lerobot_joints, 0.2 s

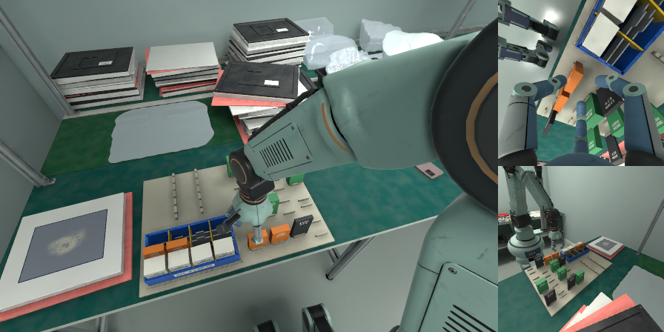R joints -18 4 129 -3 36 20, 312 113 884, 0 2 -100, 100 1 0, 50, tips 0 -33 147, 28 17 146, -28 17 147. Torso joints 191. Base. Camera 52 189 1437, 63 -17 -75, -26 -96 0
{"j1.pos": -18.3, "j2.pos": 4.1, "j3.pos": 129.1, "j4.pos": -3.4, "j5.pos": 36.2, "j6.pos": 20.4, "grip.pos": 35, "thumb_x.pos": 0.0, "thumb_y.pos": -33.4, "thumb_z.pos": 146.9, "index_x.pos": 28.4, "index_y.pos": 16.8, "index_z.pos": 146.4, "middle_x.pos": -28.1, "middle_y.pos": 17.0, "middle_z.pos": 146.5, "t1.pos": 191.3, "forward.pos": 0.0, "left.pos": 0.0, "turn_left.pos": 0.0}

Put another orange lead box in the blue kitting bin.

{"j1.pos": -16.0, "j2.pos": 5.5, "j3.pos": 131.0, "j4.pos": -3.8, "j5.pos": 33.0, "j6.pos": 18.5, "grip.pos": 35, "thumb_x.pos": 0.0, "thumb_y.pos": -32.7, "thumb_z.pos": 146.8, "index_x.pos": 29.1, "index_y.pos": 16.8, "index_z.pos": 146.3, "middle_x.pos": -28.0, "middle_y.pos": 17.1, "middle_z.pos": 146.6, "t1.pos": 191.3, "forward.pos": 0.0, "left.pos": -0.1, "turn_left.pos": 0.0}
